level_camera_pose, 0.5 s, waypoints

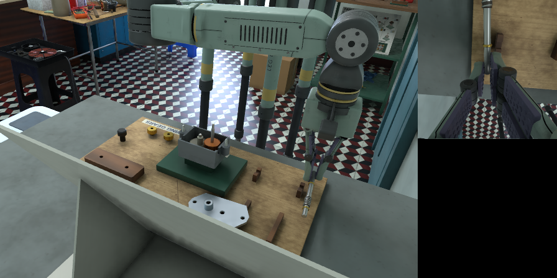R 217 381 490, 0 100 0, -92 0 38, 7. Camera 437, 3 55 83, 100 -5 0
R554595372500600500408500538007

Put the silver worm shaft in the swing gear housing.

R528570378500600500403500478000
